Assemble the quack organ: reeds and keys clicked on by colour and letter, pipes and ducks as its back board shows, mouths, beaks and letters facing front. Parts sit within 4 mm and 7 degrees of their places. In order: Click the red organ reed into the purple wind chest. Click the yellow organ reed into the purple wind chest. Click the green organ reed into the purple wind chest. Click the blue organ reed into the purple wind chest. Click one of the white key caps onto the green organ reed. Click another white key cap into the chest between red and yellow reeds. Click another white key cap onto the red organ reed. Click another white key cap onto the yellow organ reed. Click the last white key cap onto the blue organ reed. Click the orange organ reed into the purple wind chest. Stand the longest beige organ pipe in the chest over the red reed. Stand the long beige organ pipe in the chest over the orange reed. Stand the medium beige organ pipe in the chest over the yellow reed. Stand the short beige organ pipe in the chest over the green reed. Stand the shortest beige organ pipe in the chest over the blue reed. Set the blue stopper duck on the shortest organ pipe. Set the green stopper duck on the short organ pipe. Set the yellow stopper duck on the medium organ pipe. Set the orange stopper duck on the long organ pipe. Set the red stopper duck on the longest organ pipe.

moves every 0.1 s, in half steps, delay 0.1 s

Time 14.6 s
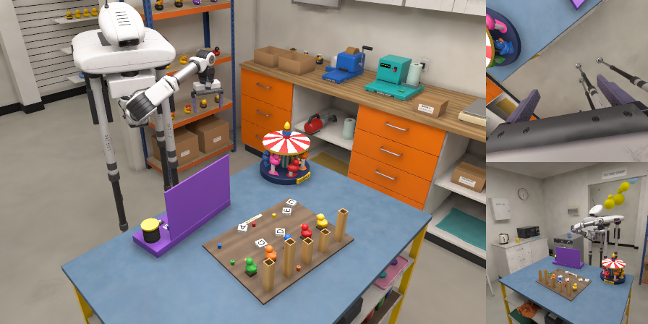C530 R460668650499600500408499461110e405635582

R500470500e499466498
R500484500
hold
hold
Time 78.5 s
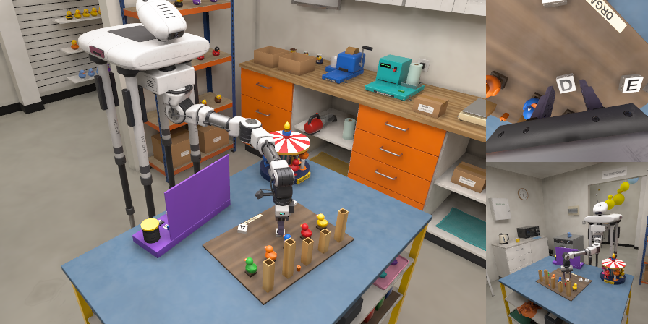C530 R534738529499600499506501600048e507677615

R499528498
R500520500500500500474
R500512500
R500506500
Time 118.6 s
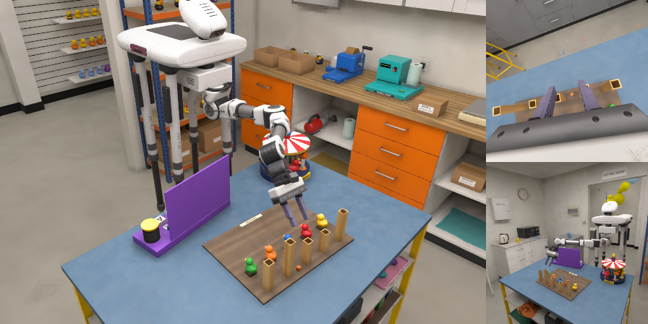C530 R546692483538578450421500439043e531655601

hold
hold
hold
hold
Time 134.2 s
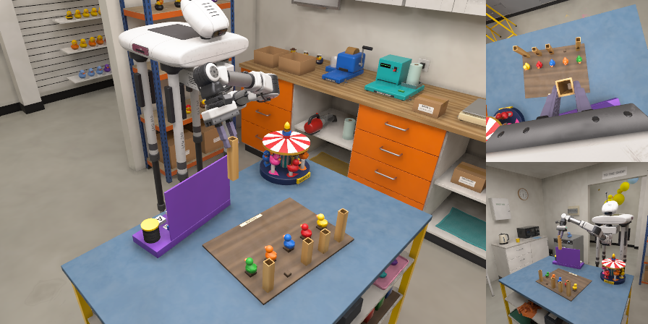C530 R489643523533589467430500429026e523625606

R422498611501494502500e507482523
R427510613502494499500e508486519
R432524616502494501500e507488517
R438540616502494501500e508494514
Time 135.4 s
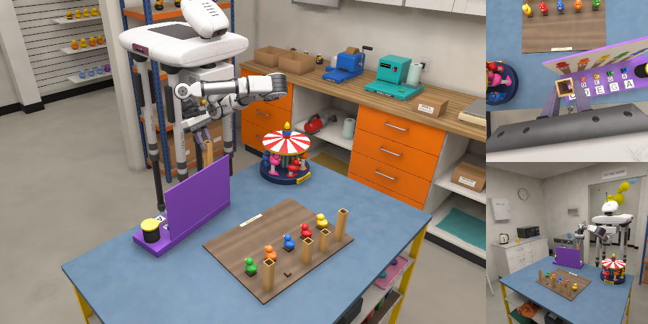C530 R466680578536588471437500423026e532627614

R521580494
R513546494
R505522496
R502506499
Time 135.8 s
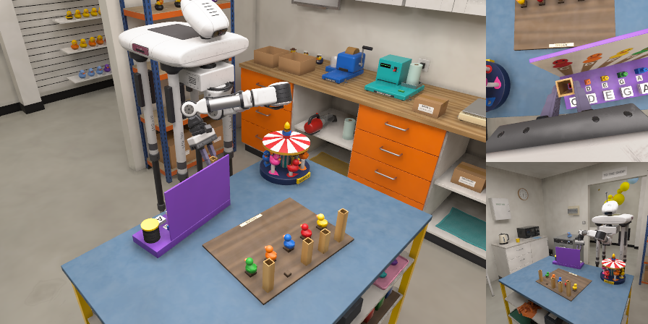C530 R470695577536589471437500423026e536635613

hold
hold
hold
R501512498
R501524498e497504497
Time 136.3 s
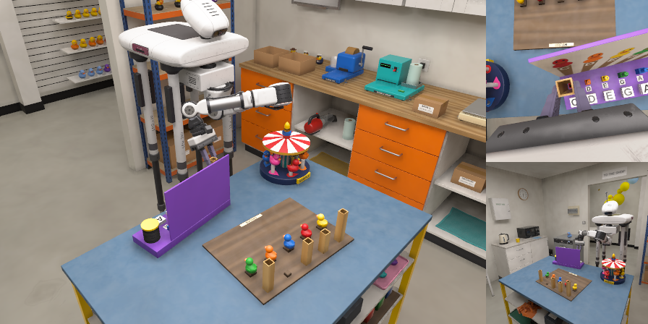C530 R470695577536589471437500423026e536636613

R499534498e498506494
R500538500
R500538500
R500532500
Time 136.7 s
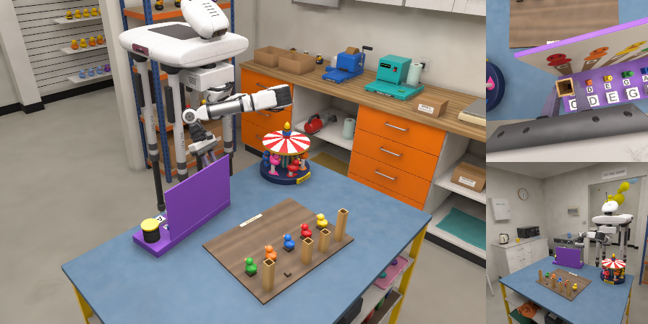C530 R470703577536589471437500423026e536637612

R500520500
R498510501
R500504500
R500502500
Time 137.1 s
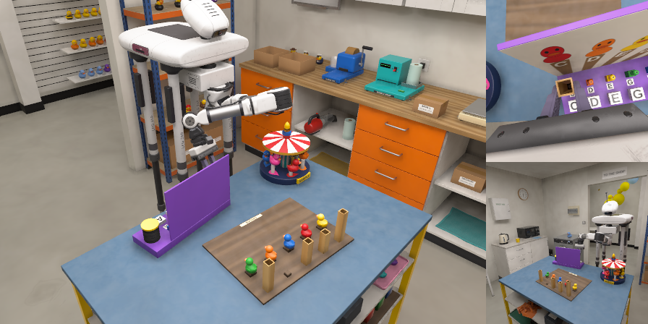C530 R470706577536589471437500423026e536640610

hold
hold
R500502500500500500512
hold
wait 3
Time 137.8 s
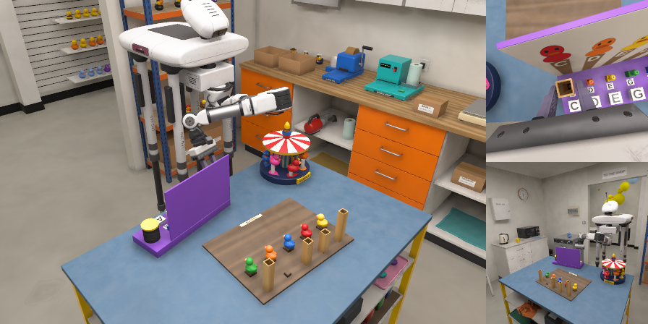C530 R470707577536589471437500423038e536640610

hold
R500494500
R500484500
R502462499
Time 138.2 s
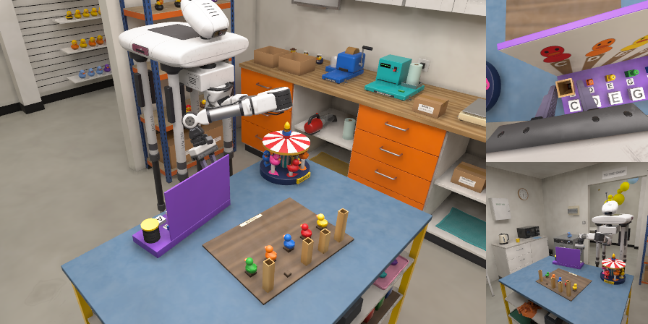C530 R470706577536589471437500423038e536640610

R502438499
R507414496501500502500e507466531
R516396491
R542398481503502503500
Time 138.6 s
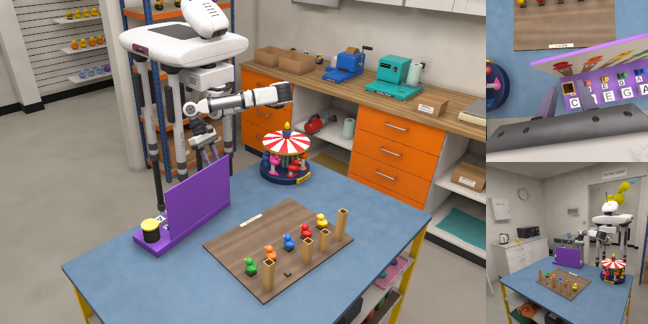C530 R471692576535589471436500423038e537635614

R576416467506504505500
R605444454506506505500
R620468446506506505500
R623488445506508507504e542522573
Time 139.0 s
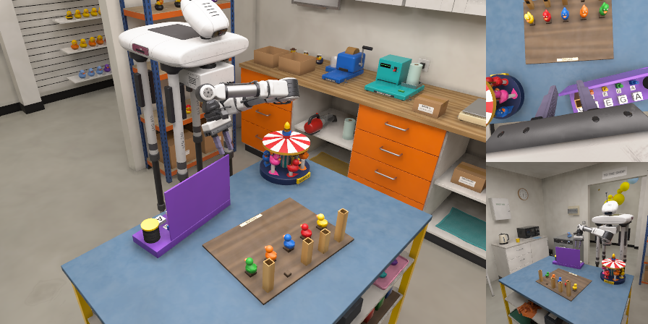C530 R487676569531591473434500425038e545636626

R625500444506508507500e531508570
R628510446506506505500e526518553
R625518444506506507500e524536531
R625524444506508507500e520542517
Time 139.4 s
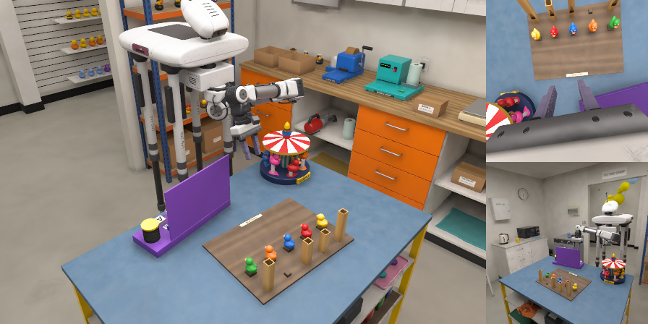C530 R513676557525594476430500428042e553640639

R623528445506508505500e514540506
R623532445506508505500e510536497
R622538445506506507500e504532484
R622542445506506507500e500528477
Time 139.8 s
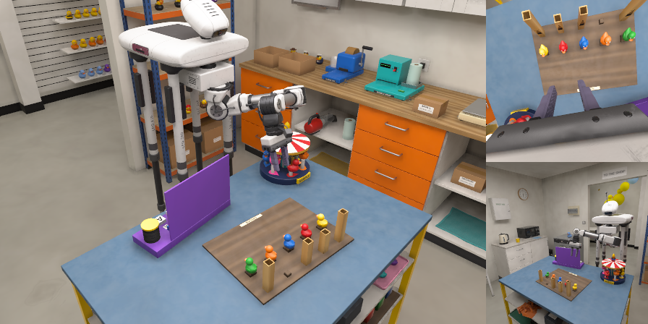C530 R538682546519596479426499433042e556648640

R620544446506508505500e495526468
R618546447505508503500e491528455
R616552447505506503500e485526448
R614558448
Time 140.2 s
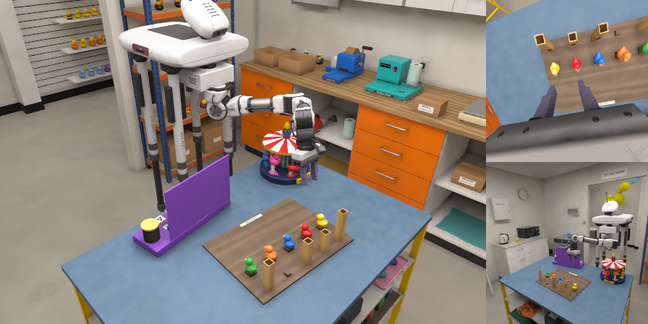C530 R562691535513598482423499436042e555654634

R611564446502502499500
R595564453502502499500
R569562465
R543548477
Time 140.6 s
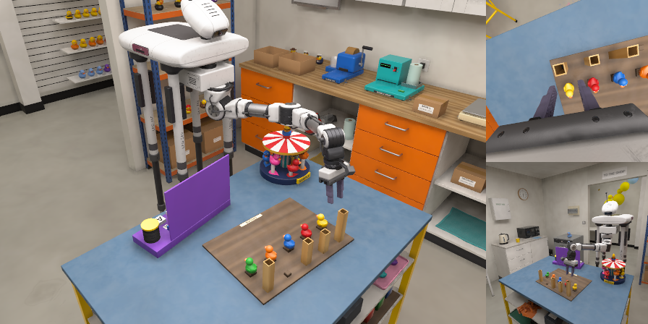C530 R583703525511598484422499438042e549660620

R521530487
R507514494
hold
hold
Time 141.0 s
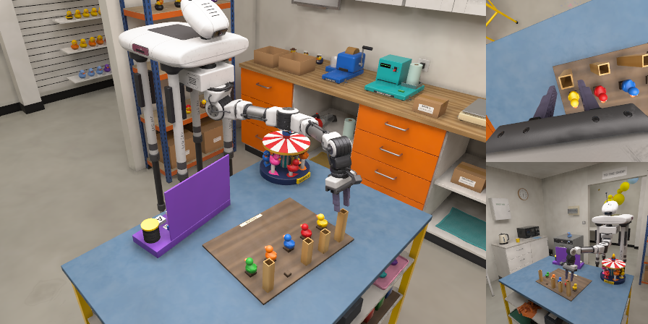C530 R587709523512598484422499438042e546663615

hold
R503522495
R506542492
R506548492
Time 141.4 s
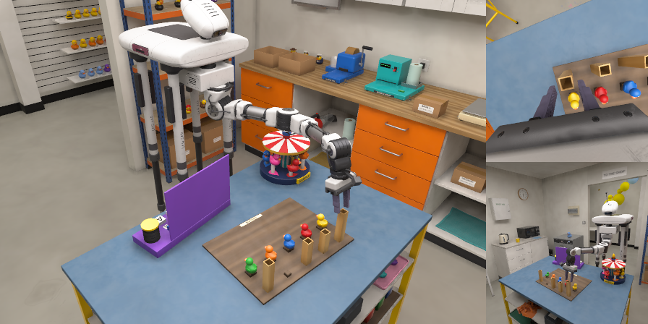C530 R588712522512598484422499438042e546664614

R505534494498500501477
R501518498
R502508499
hold
